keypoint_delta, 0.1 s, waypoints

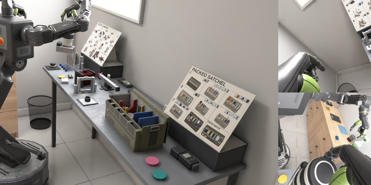R -465 395 2162, 0 100 -3, -100 0 1, 70, tips 14 5 124, 24 90 125, 6 89 126, -10 43 56, -22 42 51. L -882 452 2335, 12 99 12, -61 17 -78, 41, tips 15 -8 124, 15 -85 125, 6 -44 74, -10 -40 66, -22 -39 59. Base. Camera 814, 5 38 92, 99 -12 0

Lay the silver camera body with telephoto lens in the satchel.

R502496499484500499514500499t502538493i498480499m500481497r500500500l500500500 L501499499498502496503500504t500500500i500499500m500500499r500500500l500500500 B470426417
